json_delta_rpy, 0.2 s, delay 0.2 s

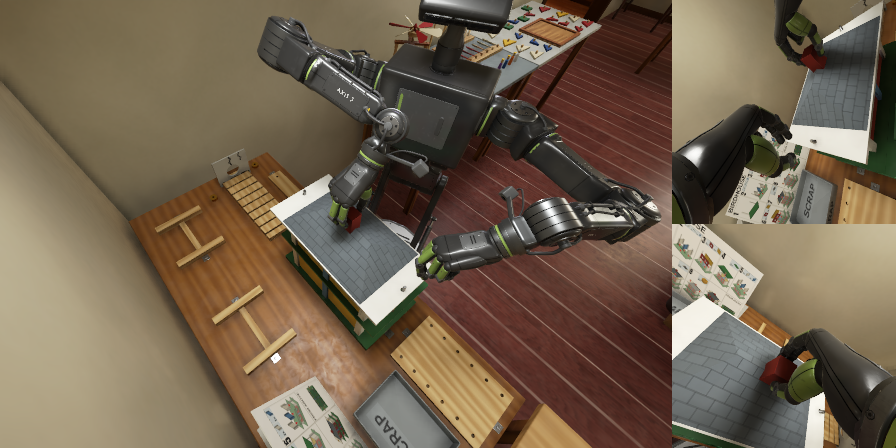R 458 -36 371, 1 1 -100, 93 -37 1, 31, tips 15 22 124, 23 68 125, 6 68 125, -10 43 56, -22 42 51. L 510 180 386, 25 -8 -96, -36 92 -17, 21, tips 15 -29 124, 24 -64 126, 7 -65 125, -10 -41 66, -22 -39 60. Base. Camera 851 114 939, -52 -24 -82, -47 88 4

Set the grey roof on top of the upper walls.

{"right": {"position": {"x": 0.0, "y": -1.6, "z": 17.5}, "grip": 0.50, "ring": {"ring_x": 0.0, "ring_y": -0.1, "ring_z": 1.7}, "little": {"little_x": 0.0, "little_y": -0.1, "little_z": 1.1}}}
